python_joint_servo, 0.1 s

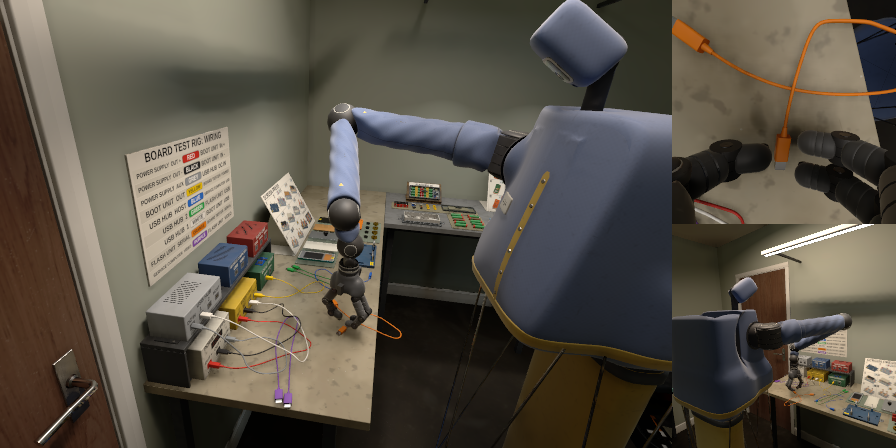R joints 97 31 -125 129 -62 -14 30, 524 -131 39, 0 0 -100, -88 47 0, 20, tips 0 -22 159, 15 20 160, -15 21 161. Torso joints 795. Base. Camera 532 771 739, 4 -92 -38, -100 -6 5
arm.servo_j([1.699, 0.543, -2.173, 2.248, -1.079, -0.241, 0.528])
arm.gripper.move(0.020)
arm.move_thumb(0.000, -0.022, 0.159)
arm.move_index(0.015, 0.020, 0.160)
arm.move_middle(-0.015, 0.021, 0.161)
torso.move(0.795)
base.move(0.000, 0.000, 0.000)

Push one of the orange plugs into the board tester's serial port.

arm.servo_j([1.675, 0.535, -2.192, 2.227, -1.057, -0.265, 0.574])
arm.move_thumb(0.000, -0.022, 0.158)
arm.move_index(0.015, 0.021, 0.160)
arm.move_middle(-0.015, 0.020, 0.161)
torso.move(0.797)
